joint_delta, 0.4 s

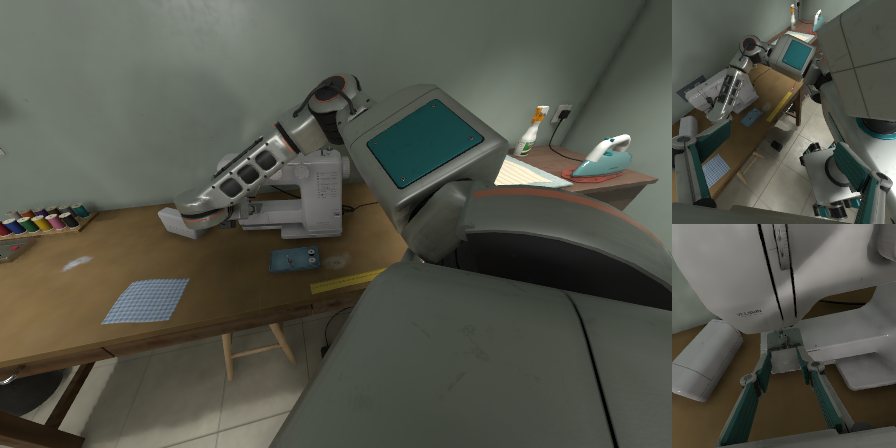R joints 126 33 -134 97 -156 100 93, 737 -433 116, 49 -66 -57, -80 -60 0, 40. L joints 116 25 -31 107 -92 112 -46, 351 42 549, -10 -78 -62, -92 32 -24, 144. Torso joints 176. Camera 168 -73 520, 42 -68 -61, -85 -53 0

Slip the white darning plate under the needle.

R483513495448509444490496 L499500500500500500500500
